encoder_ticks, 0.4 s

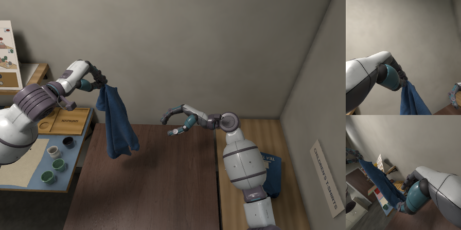R joints 64 50 -14 91 119 -67 16, 744 -284 361, -25 91 -34, 95 30 10, 45, tips 21 25 153, 29 91 155, 6 91 155. L joints 104 27 -44 111 43 -72 53, 781 -56 595, 44 -46 -77, -79 21 -57, 0, tips 19 -52 153, 29 -64 155, 5 -58 153. Torso joints 421. Base. Camera 55 -253 1218, 66 -5 -75, -10 -100 -2
2771,2616,1888,3080,3397,1287,2236,45,21,25,153,29,91,155,6,91,155,3237,2356,1552,3312,2535,1224,2645,0,19,-52,153,29,-64,155,5,-58,153,421,0,0,2048

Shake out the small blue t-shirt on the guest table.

2771,2616,1888,3081,3396,1287,2236,46,21,24,153,30,92,155,6,90,154,3237,2356,1552,3312,2536,1224,2645,0,26,-84,137,29,-40,144,7,-50,148,421,0,0,2048
